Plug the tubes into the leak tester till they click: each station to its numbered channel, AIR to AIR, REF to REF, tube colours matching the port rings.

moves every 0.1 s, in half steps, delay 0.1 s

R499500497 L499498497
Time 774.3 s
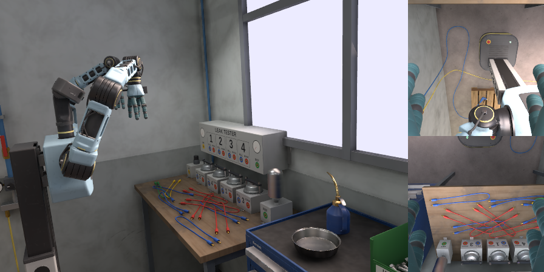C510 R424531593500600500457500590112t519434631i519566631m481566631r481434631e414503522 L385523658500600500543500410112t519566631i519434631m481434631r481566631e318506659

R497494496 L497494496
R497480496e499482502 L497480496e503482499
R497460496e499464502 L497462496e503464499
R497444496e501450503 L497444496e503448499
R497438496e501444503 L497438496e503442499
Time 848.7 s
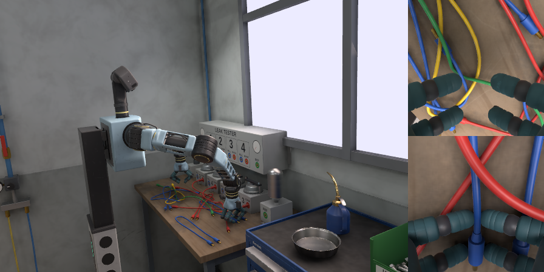C510 R522670606499600502580499560003t518492609i519511609m481514608r481485608e494565554 L457644692500600500600500496023t519520609i519480609m481480609r481520609e399575739

Rt500513488i500480481m500480483r500520483
Rt500517482i500475472m500476474r500525474
Rt500517483i500476473m500477475r500523475
R497506496i500476474m500478476r500522476
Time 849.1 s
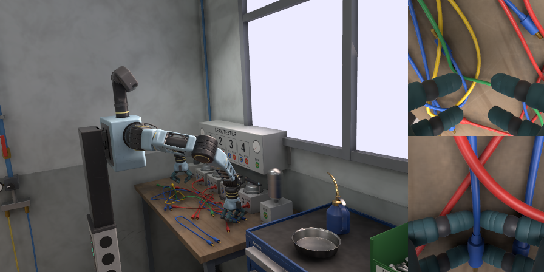C510 R522670606499600502580499560002t518492607i519510607m481512606r481488607e494565554 L457645692500600500600500496023t519520609i519480609m481480609r481520609e399575739

Rm500478477r500522477
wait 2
R496470498
R493432501500498500500
R486388511500482500500
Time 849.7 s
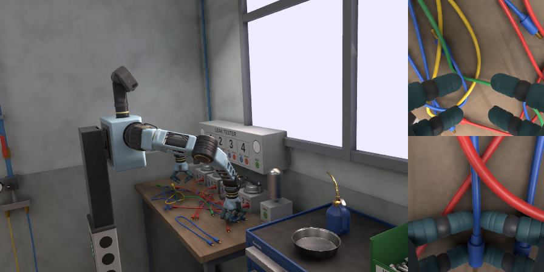C510 R522669606499600502580500560002t518492607i519510607m481512607r481488606e494565554 L457645692500600500600500496023t519520609i519480609m481480609r481520609e399575739

R470362521498462499500e498432468
R451356536496440498500
R438360550495422497500
R427374563495412497500
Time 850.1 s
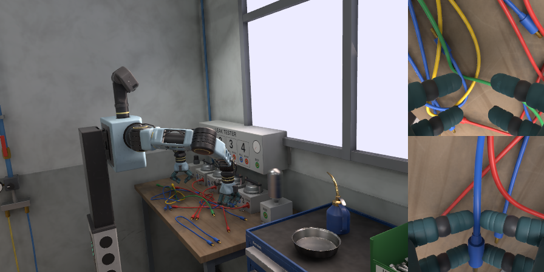C510 R518649610501600501566499575002t518492607i519510607m481512607r481488606e493556548 L457644692500600500600500496023t519520609i519480609m481480609r481520609e399576739

R429396572495406496500
R448444584495404496500
R474498594498404495500e523494589
R506554592498404495500
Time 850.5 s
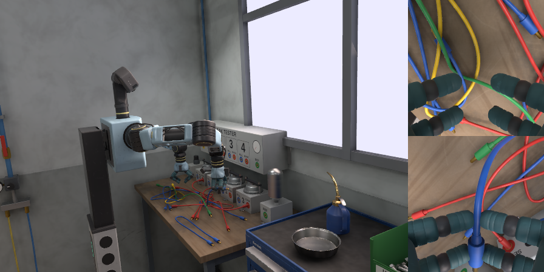C510 R509635621504600499522500598002t518492607i519510607m481511607r481488606e494549551 L457644692500600500600500496023t519520609i519480609m481480609r481520609e399576739

R532592585500406496500
R549614573502412496500
R556620563503422495500
R558610550503444495500
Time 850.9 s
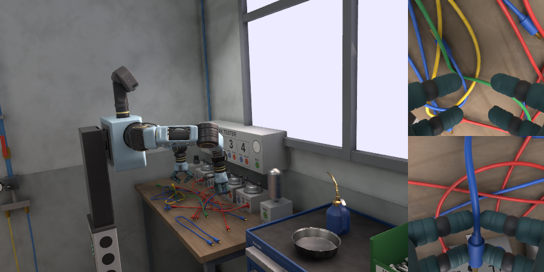C510 R513648635505600501473501596002t518492607i519510607m481512607r481488606e497554567 L457645692500600500600500496023t519520609i519480609m481480609r481520609e399575739

R551594536503464495500
R536562522
R520534510
hold
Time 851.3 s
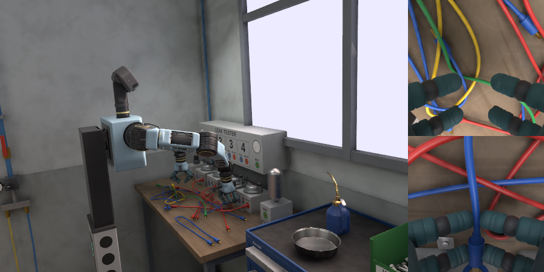C510 R521662641506600502454501589002t518492607i519510607m481512607r481488606e496565577 L457645692500600500600500496023t519520609i519480609m481480609r481520609e399575739

hold
hold
hold
R504498502
R509498504502500501500
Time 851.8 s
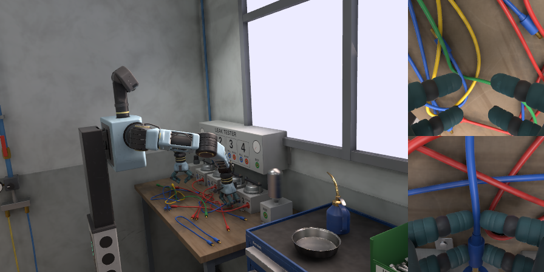C510 R522663641507600503454501589002t518492607i519510607m481512607r481488606e496566578 L457644692500600500600500496023t519520609i519480609m481480609r481520609e399575739

R514498507
R517498506
R517498506
R517498506e497502521
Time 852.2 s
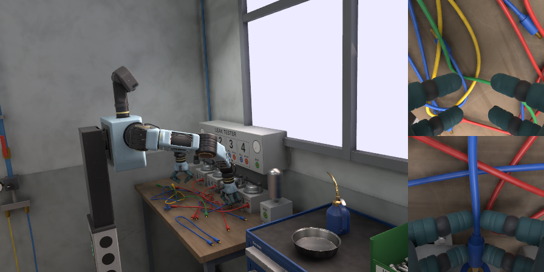C510 R524663642506600504454500589002t518492607i519510607m481512607r481488606e496567579 L457645692500600500600500496023t519520609i519480609m481480609r481520609e399575739

R514498507
R516498508
hold
hold
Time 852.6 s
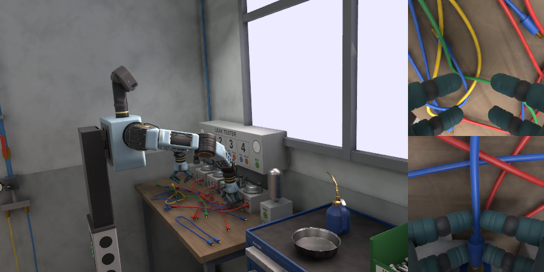C510 R526663643507600504454500589002t518492607i519510607m481512607r481488606e495567582 L457644692500600500600500496023t519520609i519480609m481480609r481520609e399575739

hold
hold
R503500499t500516485i500477475
R498498499t500511490i500482483m500482485r500517485
R491496496497504507500t500500497i500495495m500495496r500506496
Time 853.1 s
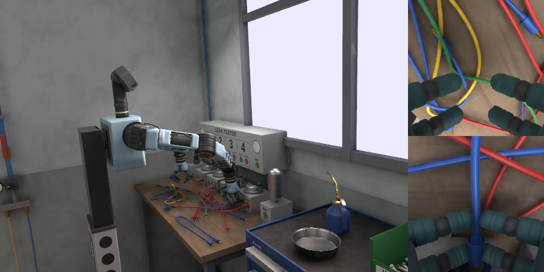C510 R526663643507600504454500589002t518492607i519510607m481512607r481488606e495568582 L457644692500600500600500496023t519520609i519480609m481480609r481520609e399575739

R484492492493506514500t500492501i500506501m500505502r500496502
R484492492493506514500t500490502i500509502m500506502r500494502
Rt500490503i500510503m500506502r500494502
R491496496t500496502i500506502r500495502
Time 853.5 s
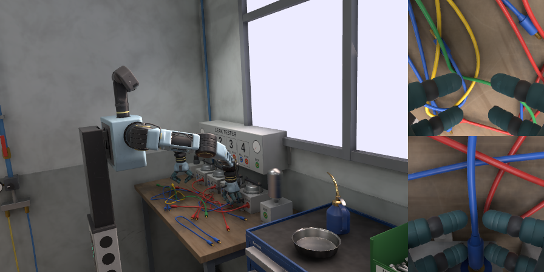C510 R525662643501600501456500590015t518484608i519515608m481516608r481484608e495567583 L457645692499600500600500496023t519520609i519480609m481480609r481520609e399575739

Rt500504501i500496501m500496501r500504501
Rt500505500i500495500m500495500r500505500
Rt500505500i500495500
Rt500506500i500495500m500495500r500501500
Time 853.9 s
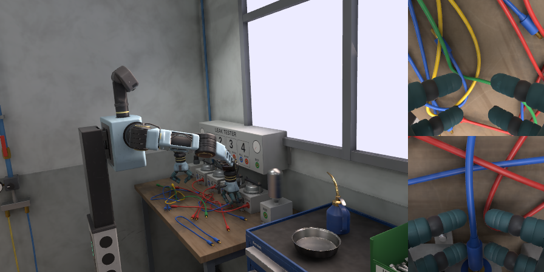C510 R524662642500600500456500590013t518485609i519515609m481514609r481485609e495568583 L457644692500600500600500496023t519520609i519480609m481480609r481520609e399575739

Rt500505500i500495500m500499500
Rt500505500i500495500m500501500
Rt500506499i500495500m500501499
Rt500506499i500495500
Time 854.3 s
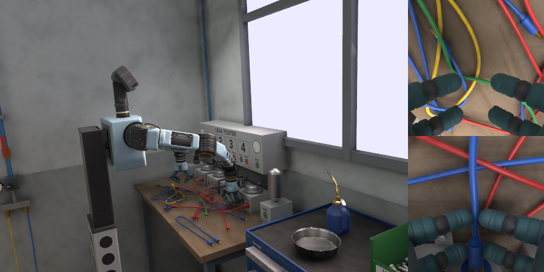C510 R524662642500600500456500590004t518490610i519510610m481514610r481485610e495568583 L457645692500600500600500496023t519520609i519480609m481480609r481520609e399575739

Rt500501498i500494499
Rt500509492i500488490m500488492r500512492
Rt500516484i500479478m500478481r500522481
Rt500520478i500475468m500474471r500525471
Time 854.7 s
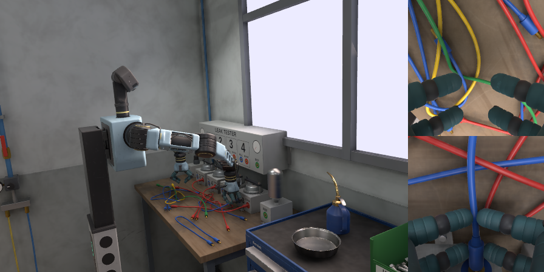C510 R524662642500600500456500590001t519490610i519508610m481513608r481487608e495568583 L457645692500600500600500496023t519520609i519480609m481480609r481520609e399575739

Ri500476470m500476473r500524473
Rt500519480m500476473
Rt500519481r500523474
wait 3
R499496497500502500500
R504496500
R508496502
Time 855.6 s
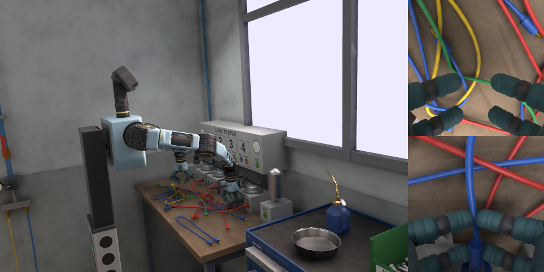C510 R524662642500600500456500590000t519491609i519507609m481512608r481488608e495568583 L457645692500600500600500496023t519520609i519480609m481480609r481520609e399575739

R513498504
R517498506
R521498508
R524496510
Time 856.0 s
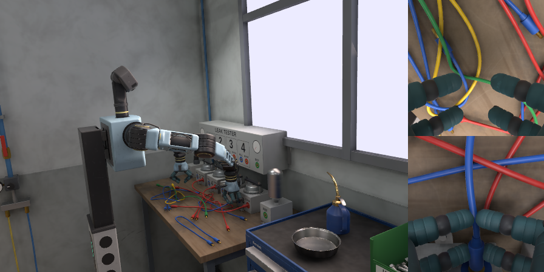C510 R525662643500600500457500590000t519491609i519507609m481512608r481489608e494568584 L457644692500600500600500496023t519520609i519480609m481480609r481520609e399575739

hold
hold
hold
R513496504
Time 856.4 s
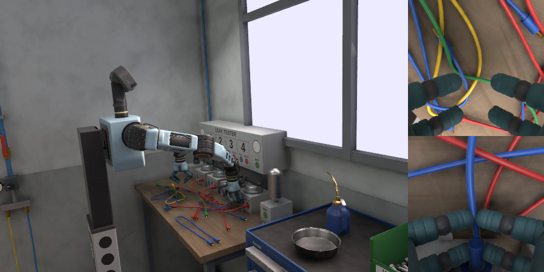C510 R526662643500600500457500590000t519491609i519507609m481512608r481488608e494569586 L457644692500600500600500496023t519520609i519480609m481480609r481520609e399575739

hold
hold
R504496500i500477472m500476474 L489500519500490500500
R497496496t500513487i500482480m500481482r500518482 L475498537500476500500
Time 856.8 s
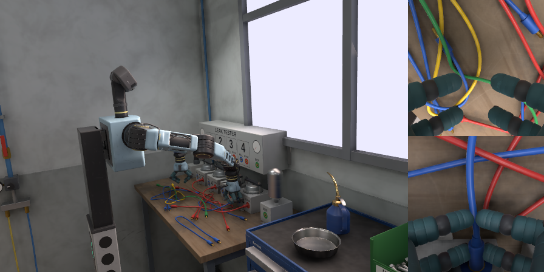C510 R526662643500600500457500590000t519491609i519507609m481512608r481488608e494569585 L457644691500600500600500496023t519520609i519480609m481480609r481520609e399575739

R495496496t500501496i500497494m500494495r500505495 L471498541500450500500
R495496496t500491500i500510500m500506501r500493501 L472496535500428500500
R495496496t500489500i500513501m500508501r500492501 L477496524500412500500
R494494495t500489501i500514501m500508501r500492501 L481496517500404500500
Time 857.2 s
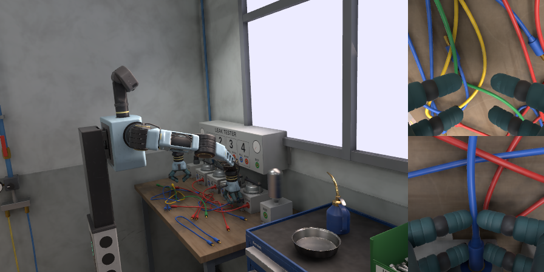C510 R526662643500600500457500590004t519489608i519509607m481513608r481487608e495568584 L453644697500600499599500517023t519520609i519480609m481480609r481520609e393574741

R488488492t500495501i500507501r500495501 L484498514502400501500
R483478489t500499500i500502500m500501500r500499500 L485498513502400501500
R469452485t500501500i500499500 L487498514500400500500
R457430479500504500500e515444452 L487498514500400500500
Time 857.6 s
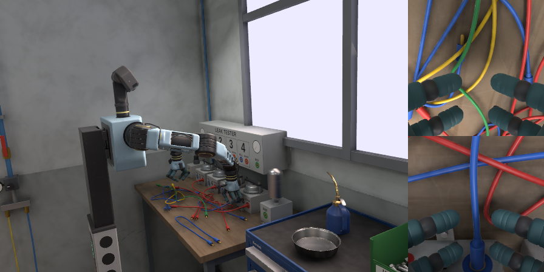C510 R525660642500600500457500590026t519479609i519521609m481521609r481480609e495567582 L451644700500600500577500564023t519520609i519480609m481480609r481520609e388575742

R449430473500530500500e514442453 L486498515500400500500
R445446471499562502500 L487496514500400500500
R447470472499586502500 L487498514500400500500
R451486476499598502500 L486498515502400501500
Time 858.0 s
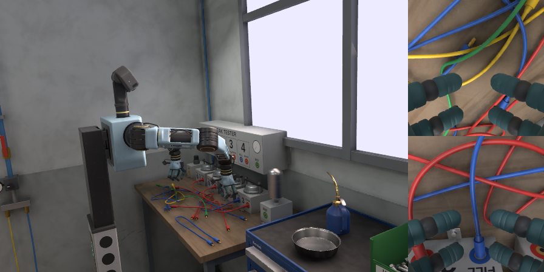C510 R518651639501600501468500595024t519480609i519520609m481520609r481480609e497559574 L449644702500600500533500594023t519520609i519480609m481480609r481520609e385575742

R457496479499602502500 L485498517502400501500
R458500482499604502500e501494485 L481496520500404500500
R460504481499606502500e500494487 L474496532500422500500e467484508
R461504483500606500500 L467496540500444500500
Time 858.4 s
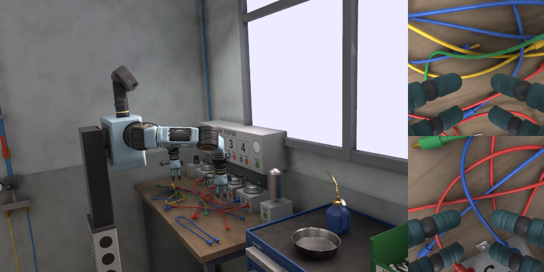C510 R511649636500600500521500598024t519480609i519520609m481520609r481480609e497557570 L447643705500600500480500598023t519520609i519480609m481480609r481520609e381575743

R462504482498606499500 L470496534500468500500
R463504484498604499500
R461506483500604500500
R461508483500604500500e499504488
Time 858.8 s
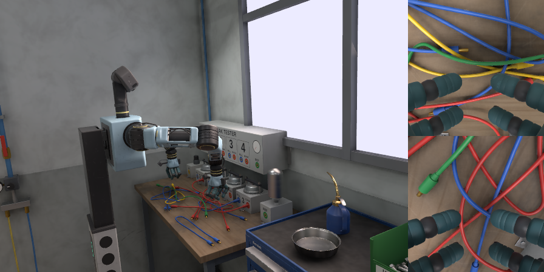C510 R505650633500600500570500571024t519480609i519520609m481520609r481480609e497557567 L443643711500600500457500590023t519520609i519480609m481480609r481520609e376572744

R458510482500604500500e498506486
R452510479500602500500e498506486
R441512476500584500500e497510483
R433514472500562500500e497510483
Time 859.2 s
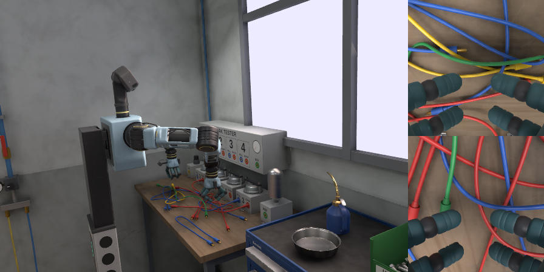C510 R499652631500600500597500523024t519480609i519520609m481520609r481480609e497557565 L443643711500600500456500590023t519520609i519480609m481480609r481520609e375571744

R446512478500536500500e498506486
hold
hold
R495500497
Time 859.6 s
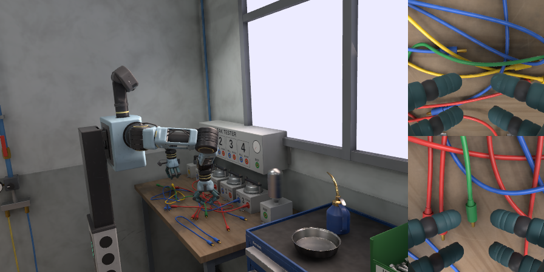C510 R491654628500600500600500497024t519480609i519520609m481520609r481480609e497558563 L442643711500600500457500590023t519520609i519480609m481480609r481520609e375571744

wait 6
L499498497
hold
hold
R496514498516494499500 L491490533
R495530497528488498500 L479482570
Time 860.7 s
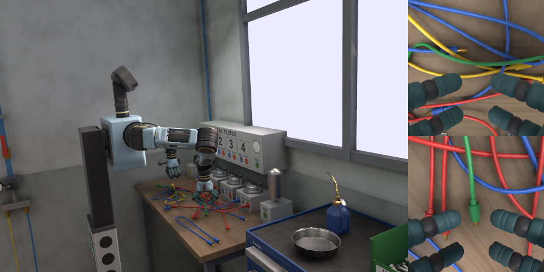C510 R490654628500600500600500496024t519480609i519520609m481520609r481480609e497558563 L443643711500600500457500590023t519520609i519480609m481480609r481520609e375571744

R495550497528488498500 L468472611
R495562497 L461468635
R496562498 L459464649
R497554501 L457462657
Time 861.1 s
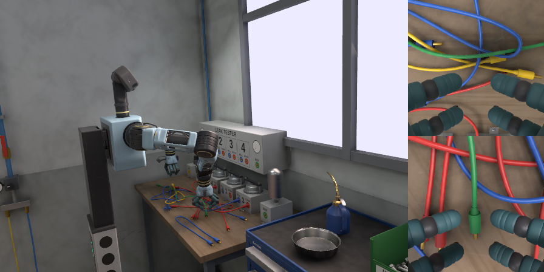C510 R490660628500599512600500501024t519480609i519520609m481520609r481480609e495562558 L439640724500600500457500590023t519520609i519480609m481480609r481520609e367565745

R499536515 L458462660
R498520528e503512535 L456460659
R499512526 L456460654
R498512517t500505500i500495500m500495500r500505500 L456462650
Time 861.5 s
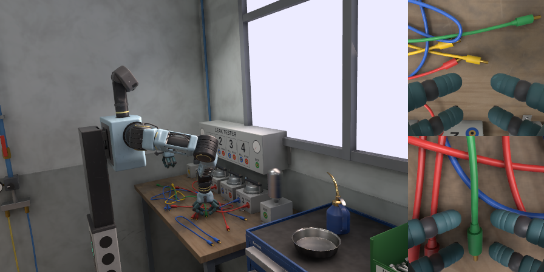C510 R490667630500599513600500502024t519480609i519520609m481520609r481480609e495566561 L433634749500600499457501590023t519520609i519480609m481480609r481520609e359558744

R497510505 L462466633
Rt500505500m500495500r500505500 L468472611
R499502497t500505500i500495500m500495500r500505500 L479480572
Rt500505500i500495500m500495500r500505500
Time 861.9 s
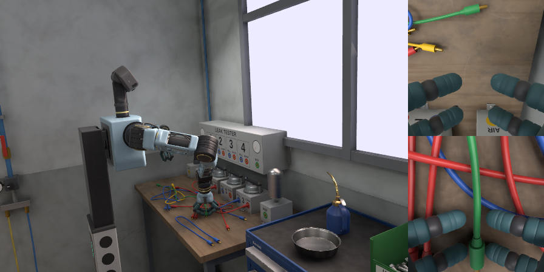C510 R490669632500599513600500501015t519485609i519516609m481516609r481484609e495567564 L427629771500600499457501590023t519520609i519480609m481480609r481520609e357556744

Rt500505500m500500499r500500501
Rt500505500i500495500m500501499r500499499
Rt500505500i500496500m500501499r500499499
Rt500505500i500495500
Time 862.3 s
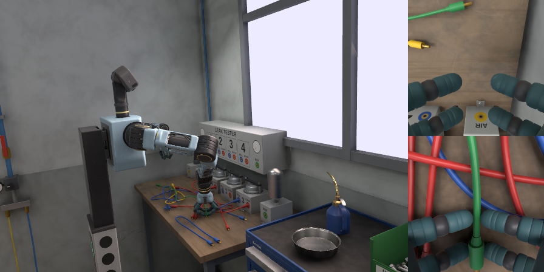C510 R490669632500599513600500501005t519490609i519511609m481515609r481486610e495567564 L425628776500600499457501590023t519520609i519480609m481480609r481520609e357556744

Rt500503500i500499500
Rt500508493i500488491m500488492r500512492
Rt500514485i500479479m500478481r500522481 L499498497
Rt500518479i500474468m500474472r500525472
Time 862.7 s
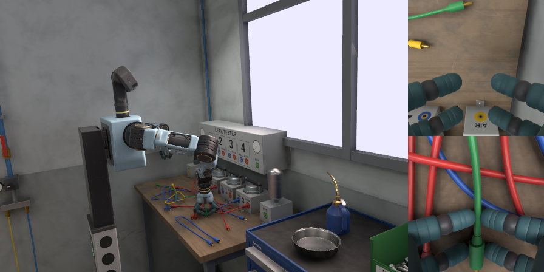C510 R490669632500599513600500501003t519492610i519511610m481514608r481487608e495567564 L425628776500600500457500590023t519520609i519480609m481480609r481520609e357556744

Rt500518481i500475471m500476474r500524475
Rt500517482r500523475
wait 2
R498460499
R497420501500498500500
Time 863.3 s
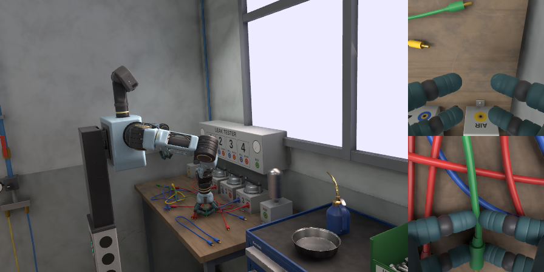C510 R490669632500599513600500501000t519493608i519510608m481513608r481489607e495567564 L425628776500600500457500590023t519520609i519480609m481480609r481520609e358556744

R493382510500496500500e507438477
R487364523500490500500e507432490
R477354542500486500500e508426506
R471350559502484501500
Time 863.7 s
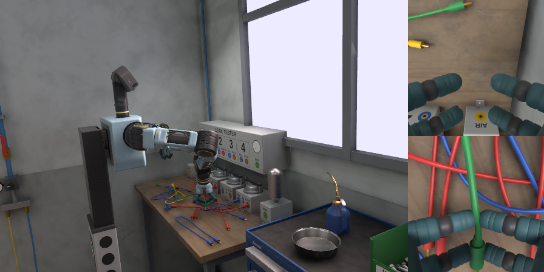C510 R489654633500599514600499503000t519493608i519510608m481512608r481489607e496560561 L425628776500600500457500590023t519520609i519480609m481480609r481520609e358556744

R464350574506480501500
R459350580513478500500
R457352584516478499500e500444536
R454352585519476498500e498442541
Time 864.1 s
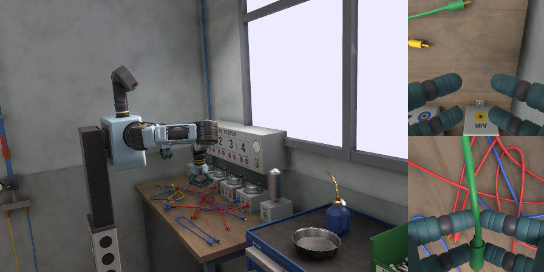C510 R485631644499599517599499513000t519493608i519510608m481512608r481489607e497550564 L425628776500600500457500590023t519520609i519480609m481480609r481520609e358556744

R454354585520474496500e496442540
R454354585520474496500e493444547
R456354585521472494500e490446548
R456354585521472494500
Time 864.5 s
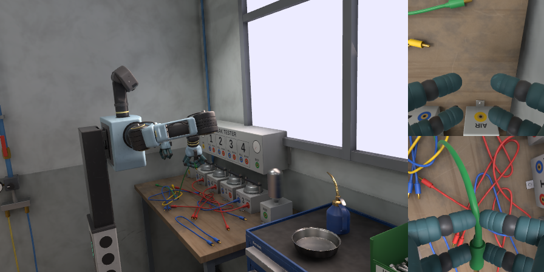C510 R478608658498597526597495525000t519493608i519510608m481513608r481489607e497541570 L425628776500600500457500590023t519520609i519480609m481480609r481520609e358556744

R456354585521472493500
R456354585521470493500
R456354585520470490500
R454352585520470490500e470450566
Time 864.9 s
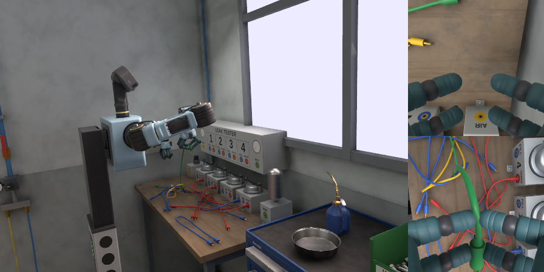C510 R471586672498594535591488539000t519493608i519510608m481513608r481489607e494533579 L425628776500600500457500590023t519520609i519480609m481480609r481520609e357556744

R454352585521470488500e466448566
R460352578522470486500e463450562
R480352550523468485500e469454536
R509358513521468484500 L500498496
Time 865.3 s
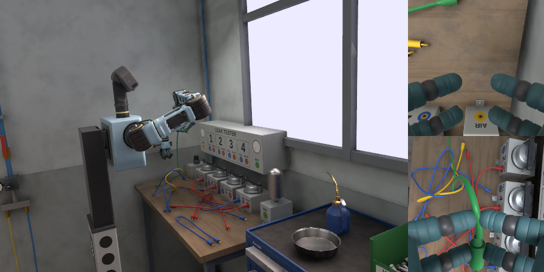C510 R465563686497590544583478551000t519494608i519510608m481513608r481489607e489525589 L425628776500600500457500590023t519520609i519480609m481480609r481520609e357556744

R547386458517468484500
R578420413511470483500
R596450380506470483500
R600470373502472483500e524528391
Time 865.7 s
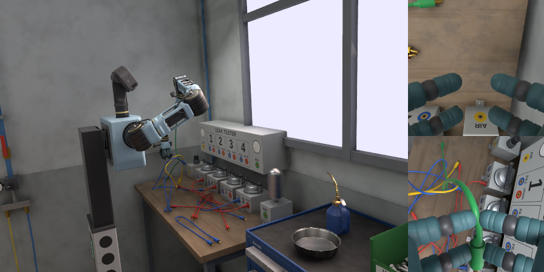C510 R469544685497586552570465562000t519494608i519510608m481513608r481489607e489521585 L425628776500600500457500590023t519520609i519480609m481480609r481520609e358556744

R574484403500478487500
R541492442
R515498474
hold
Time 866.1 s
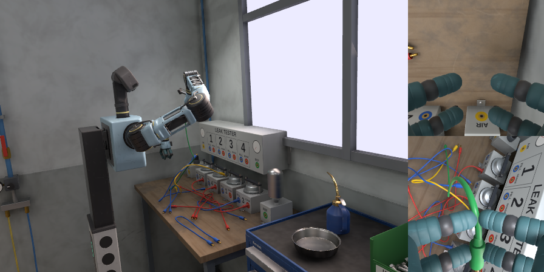C510 R482540669497585552559459570000t519494608i519510608m481513608r481489607e492525571 L426627776500600500457500590023t519520609i519480609m481480609r481520609e358557744

hold
hold
hold
hold
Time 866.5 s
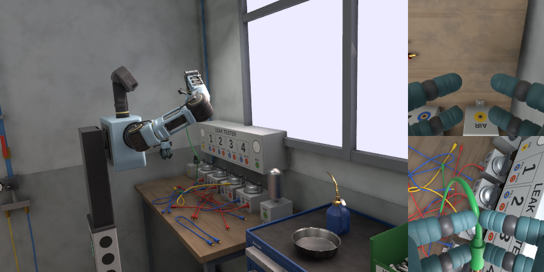C510 R483540668497585552558459570000t519494608i519510608m481513608r481489607e492525570 L425628776500600500457500590023t519520609i519480609m481480609r481520609e358557744

R498500495
R498500495
R499500493
hold
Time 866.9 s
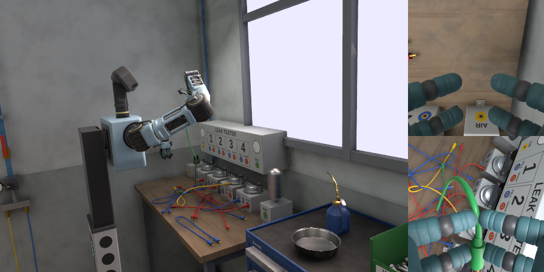C510 R483540668497586552558459570000t519494608i519510608m481513608r481489607e492525570 L426628776500600500457500590023t519520609i519480609m481480609r481520609e358557744

hold
hold
hold
hold
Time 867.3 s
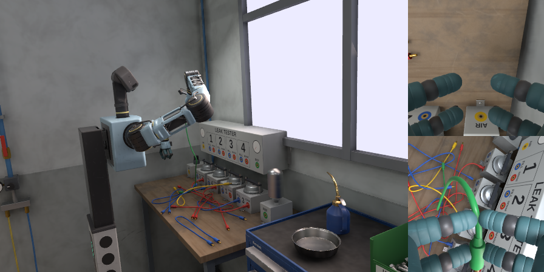C510 R483540667497586552558460570000t519494608i519510608m481513608r481489607e492525569 L426628776500600500457500590023t519520609i519480609m481480609r481520609e358557744

hold
R517490464500498500500
R538482432499494497500
R560472394500492496500
R573468373501490494500e494518412
R580464359499488493500e487518407
